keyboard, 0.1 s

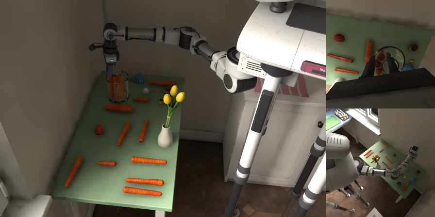R -244 974 1358, -11 99 -3, -26 0 97, 31. Base. Camera 1161, 2 67 75, 100 -3 0

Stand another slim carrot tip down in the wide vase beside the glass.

> d14 r12 s1 e1 j1
